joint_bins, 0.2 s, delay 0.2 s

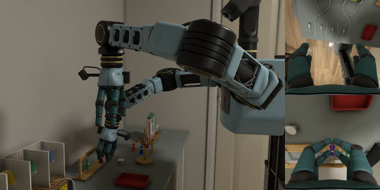R joints 86 24 -107 76 79 -66 -25, 577 -118 878, 21 -3 -98, 13 99 0, 3, tips 19 -10 131, 19 9 130, -19 12 131, -19 -12 131. L joints 123 57 -107 104 -70 97 -44, 453 255 1131, 0 0 -100, 0 -100 0, 112, tips 19 66 131, 19 -66 131, -19 -66 131, -19 66 131. Torso joints 730. Base. Camera 267 1004 1290, 14 -98 -13, -99 -14 1

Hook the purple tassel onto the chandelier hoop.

132 149 122 173 112 123 158 14 128 128 128 128 128 128 128 128 128 128 128 128 128 128 128 128 128 128 128 255 128 128 128 128 128 128 128 128 128 128 128 128 128 128 128 128
